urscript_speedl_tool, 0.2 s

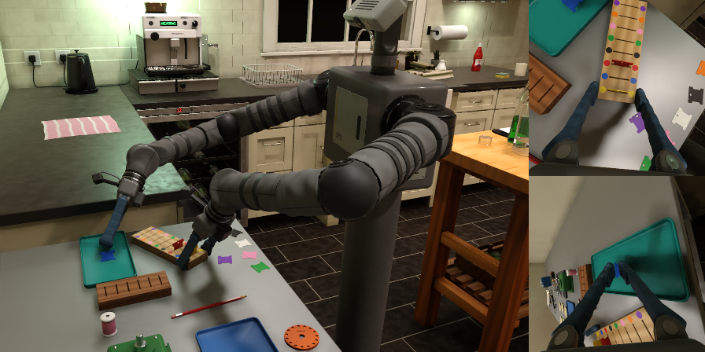R -394 604 1053, -24 64 -73, -29 67 68, 8. L -162 619 1013, -40 86 30, 60 0 80, 71. Camera 1493, 1 37 93, 100 -2 0

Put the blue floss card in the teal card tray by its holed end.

speedl(in_tool([0.032, -0.027, -0.055, 0.00, 0.00, 0.00]), a=5) # right
rq_move(236) # right
speedl(in_tool([0.000, 0.000, 0.000, 0.00, 0.00, 0.00]), a=5) # left
rq_move(129) # left
